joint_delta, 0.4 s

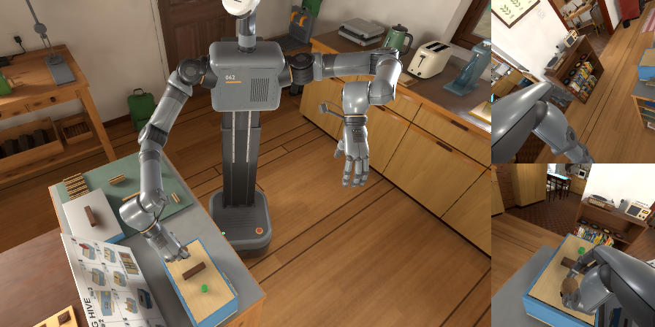R joints 33 37 -13 76 69 -73 -12, 653 -260 170, -19 28 -94, 87 49 -4, 14, tips 16 24 123, 25 66 125, 6 45 64, -13 42 56. L joints 78 93 -60 106 -94 69 -144, 557 252 444, 0 0 -100, -100 0 0, 96, tips 17 13 122, 29 -106 123, 6 -107 125, -18 -107 121. Torso joints 822. Base. Camera 1123 -123 1088, -68 9 -73, 9 100 3

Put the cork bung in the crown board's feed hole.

R496497497500492510501486t503511498i499490497m500500500r500501500 B500500500
